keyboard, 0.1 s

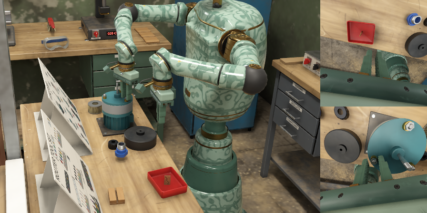R -112 814 1725, 0 100 0, -67 0 74, 23. L 29 738 1388, 0 100 0, -32 0 95, 10. Base. Camera 979, 2 45 90, 100 -4 0

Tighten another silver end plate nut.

R> s1 q12
